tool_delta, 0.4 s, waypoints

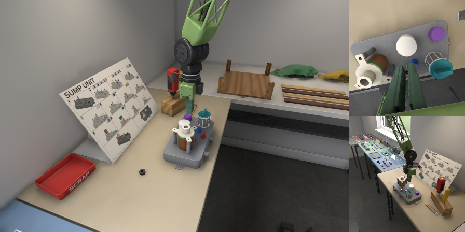R 53 417 678, 0 100 -1, 34 1 94, 8. Camera 546, -1 53 85, 100 2 0

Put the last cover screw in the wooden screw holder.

R538645550499500500492
